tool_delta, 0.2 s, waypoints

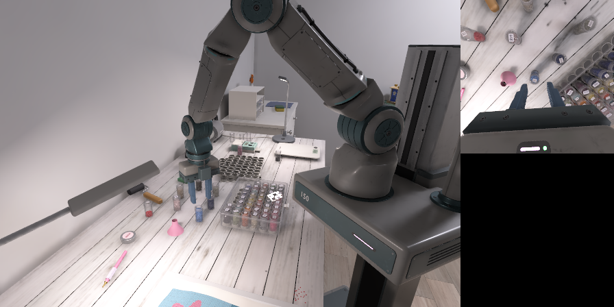R -90 436 729, 0 100 1, 85 -1 52, 40. Base. Camera 1276, 0 37 93, 100 0 0

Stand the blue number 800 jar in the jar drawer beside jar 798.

R504495507501499496500 B500500500
